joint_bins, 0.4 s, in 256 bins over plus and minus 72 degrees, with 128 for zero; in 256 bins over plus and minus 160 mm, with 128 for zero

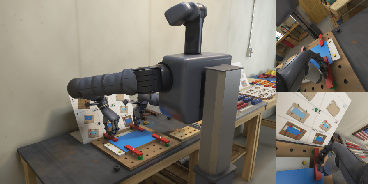R joints 41 11 -71 104 5 -107 89, 473 -2 56, 1 0 -100, 93 -38 1, 28, tips 13 24 125, 24 67 125, 6 67 125, -10 43 56, -22 42 51. L joints 78 37 -103 80 116 -87 -123, 447 196 56, -1 0 -100, 95 32 -1, 28, tips 16 -24 124, 24 -68 126, 6 -67 126, -10 -43 56, -22 -41 51. Torso joints 789. Base. Camera -647 763 628, 79 -55 -26, -57 -82 0

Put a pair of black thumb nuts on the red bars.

131 134 125 133 133 138 119 95 128 126 128 128 130 128 128 130 128 128 128 129 128 128 128 128 132 128 130 132 136 138 97 128 130 128 128 126 128 128 125 128 128 129 130 127 128 129 128 128 128 128
